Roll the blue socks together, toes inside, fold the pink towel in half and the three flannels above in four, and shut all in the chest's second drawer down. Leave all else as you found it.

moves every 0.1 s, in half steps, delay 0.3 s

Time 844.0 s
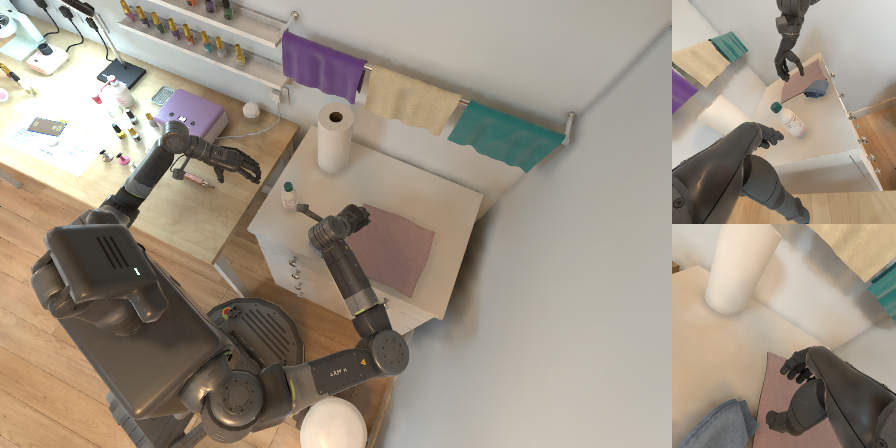C565 R521741362507599508562489578056t515511625i521582625m504583625r487584622l473585609e536704267 L435737396518598499402518505096t515512623i521394624m504394625r487393622l472396602e352735361

hold
hold
hold
L500496497
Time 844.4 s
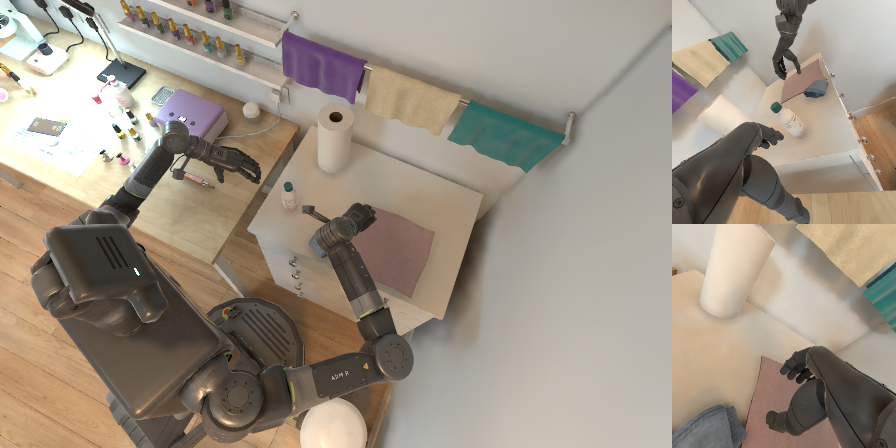C565 R525740363508599511560486579056t515511625i521582625m504583625r487584622l473585609e537701264 L435737396518598499402518505096t515512623i521394624m504394625r487393622l472396602e352734361

Re503508503 Le501508508
R501496498e505514504 Le503514513
Re508518506 L501496498e505520519
Re509518508 Le505520522
Re511522509 Le505522525
R500496497e512524510 Le505526525
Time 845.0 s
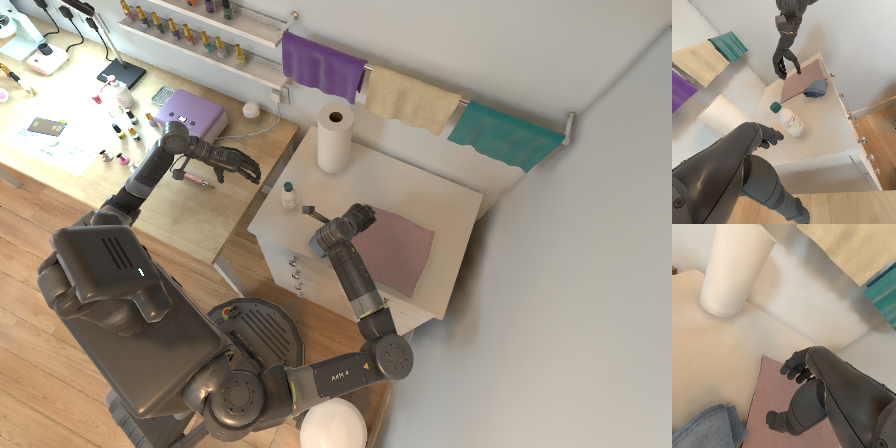C565 R524740362508599511560487579056t515511625i521582625m504583625r487584622l473585609e538703265 L435737395518598499402518505096t515512623i521394624m504394625r487393622l472396602e352736362

Re514526511 Le507526529
Re514528514 Le508528532
Re514530514 Le508528535
Re515530517 Le509528536
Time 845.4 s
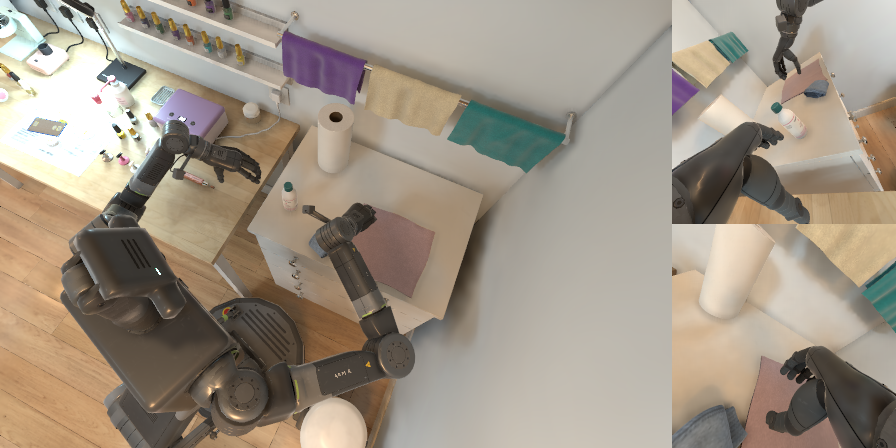C565 R525739362508599511560486579056t515511625i521582625m504583625r487584622l473585609e540707266 L435737395518598499402518505096t515512623i521394624m504394625r487393622l472396602e353740366

Re515530517 Le509526536
Re515530520 Le509524536
Re515530520 Le509524536
Re515530520 Le509524536
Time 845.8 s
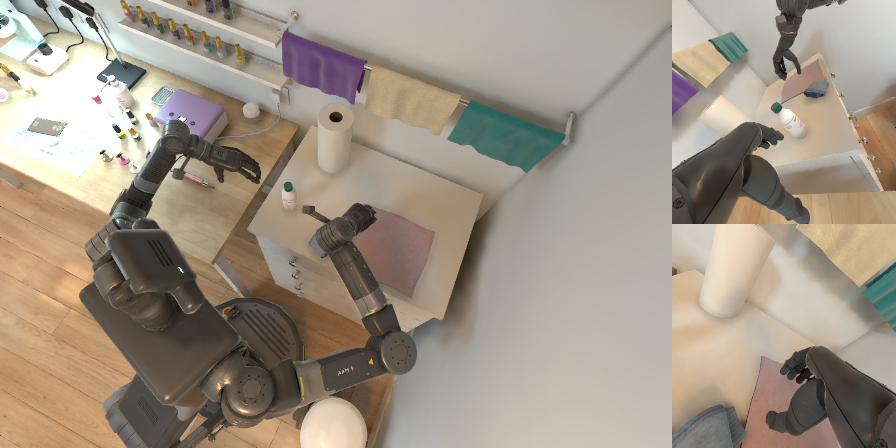C565 R525739362508599511560486579056t515511625i521582625m504583625r487584622l473585609e542713269 L435737396518598499402518505096t515512623i521394624m504394625r487393622l472396602e354746373

Re514528521 Le509522536
R500498497e514528521 L500498497e508520535
Re512524520 Le506516531
Re510518516 L500500497e507512523
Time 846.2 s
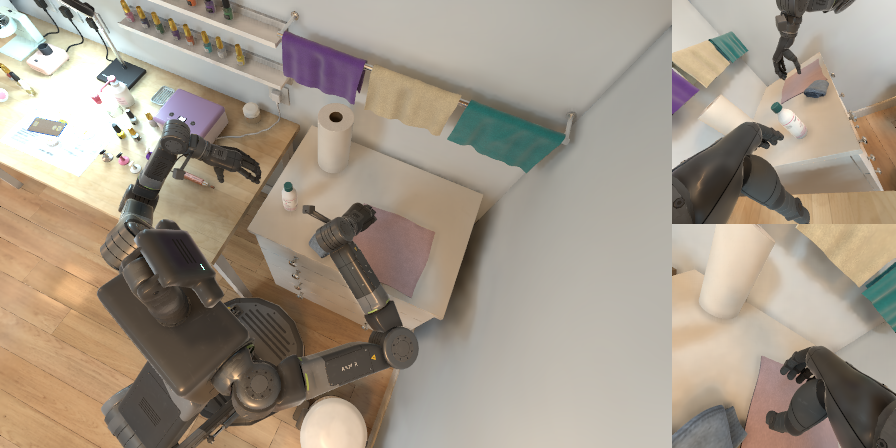C565 R525739363508599511560486579056t515511625i521582625m504583625r487584622l473585609e545719273 L435737396518598499402518505096t515512623i521394624m504394625r487393622l472396602e356750380

R498498499e506514512 Le505508517
R500500497e504510508 L500500497
Re502506504
hold
